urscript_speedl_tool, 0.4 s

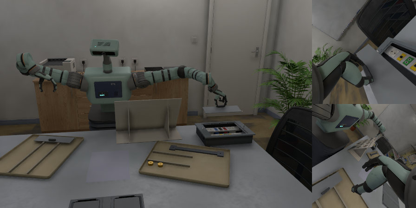R -624 393 1461, 0 100 0, 99 0 13, 57, tips 13 5 105, 18 74 105, 3 74 105. L 419 540 1614, 0 100 0, -99 0 -13, 22, tips 13 -17 104, 13 -67 105, 5 -38 53. Base. Camera 742, 0 31 95, 100 0 0

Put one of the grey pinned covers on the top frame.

speedl(in_tool([0.000, 0.000, 0.000, 0.00, 0.00, 0.00]), a=5) # right
rq_move(76) # right
set_thumb([0.000, 0.000, 0.000]) # right
set_index([0.000, 0.000, 0.000]) # right
set_middle([0.000, 0.000, 0.000]) # right
speedl(in_tool([0.010, 0.003, 0.128, 0.00, 0.00, 0.00]), a=5) # left
rq_move(233) # left
set_thumb([0.000, 0.000, 0.000]) # left
set_index([0.000, 0.000, 0.000]) # left
set_middle([0.000, 0.000, 0.000]) # left
set_base([0.000, 0.000, 0.000])
